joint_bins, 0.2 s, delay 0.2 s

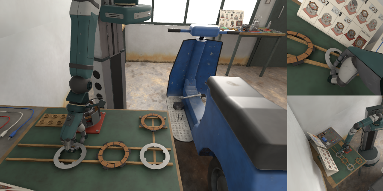R joints 77 86 70 -14 11, 229 -613 3, 12 1 -99, 8 -100 0, 7, tips 17 27 107, 19 56 108, 7 44 68. Torso joints 830. Base. Camera 608 -852 499, -37 75 -55, 89 46 3

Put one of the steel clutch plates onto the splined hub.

128 123 133 128 128 0 128 128 128 128 128 128 128 128 126 128 128 128 128
